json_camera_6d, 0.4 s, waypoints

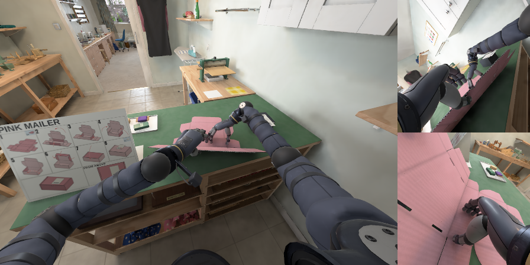R 113 51 735, -8 91 41, -99 -11 5, 70, tips 15 4 124, 21 89 126, 4 90 125, -12 88 122, -27 88 110. L 13 53 520, 32 27 91, -45 89 -11, 36, tips 14 -21 125, 21 -72 125, 4 -72 125, -13 -73 122, -27 -75 109. Base. Head -14 42. Camera 547, 0 -75 -67
{"right": {"position": [0.113, 0.051, 0.735], "rotation": [-0.093, 0.401, -0.911, -0.992, -0.113, 0.051], "gripper": 0.070, "thumb": [0.015, 0.004, 0.124], "index": [0.021, 0.089, 0.126], "middle": [0.004, 0.090, 0.125], "ring": [-0.012, 0.088, 0.122], "little": [-0.027, 0.088, 0.110]}, "left": {"position": [0.013, 0.053, 0.520], "rotation": [0.836, 0.369, -0.407, -0.446, 0.889, -0.109], "gripper": 0.036, "thumb": [0.014, -0.021, 0.125], "index": [0.021, -0.072, 0.125], "middle": [0.004, -0.072, 0.125], "ring": [-0.013, -0.073, 0.122], "little": [-0.027, -0.075, 0.109]}, "base": [0.000, 0.000, 0.000], "head": [-0.243, 0.733]}

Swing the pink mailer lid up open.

{"right": {"position": [0.115, 0.065, 0.747], "rotation": [-0.112, 0.367, -0.923, -0.993, -0.080, 0.089], "gripper": 0.070, "thumb": [0.015, 0.005, 0.124], "index": [0.021, 0.089, 0.126], "middle": [0.004, 0.090, 0.125], "ring": [-0.020, 0.096, 0.122], "little": [-0.028, 0.091, 0.108]}, "left": {"position": [0.017, -0.024, 0.542], "rotation": [0.841, 0.360, -0.404, -0.438, 0.891, -0.118], "gripper": 0.033, "thumb": [0.015, -0.024, 0.124], "index": [0.021, -0.072, 0.125], "middle": [0.004, -0.072, 0.125], "ring": [-0.013, -0.072, 0.122], "little": [-0.027, -0.075, 0.109]}, "base": [0.000, 0.000, 0.000], "head": [-0.245, 0.732]}
